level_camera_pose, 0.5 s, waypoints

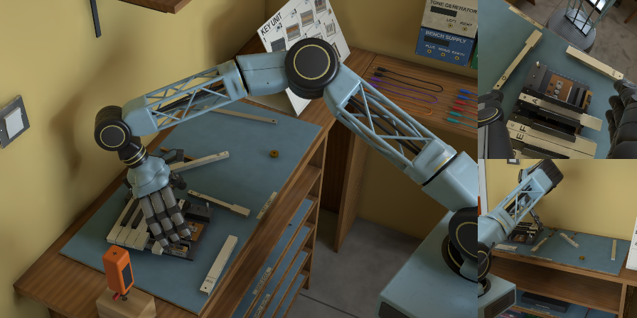R -149 1137 1081, 49 87 -10, 1 -13 -99, 152, tips 0 -105 168, 30 103 170, 0 103 171, -30 103 170. Camera 1223, 0 67 75, 100 0 0
R463784520549587490501487401152t500500500i500500500m500500500r500500500

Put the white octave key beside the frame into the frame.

R478784537534590526572493431152
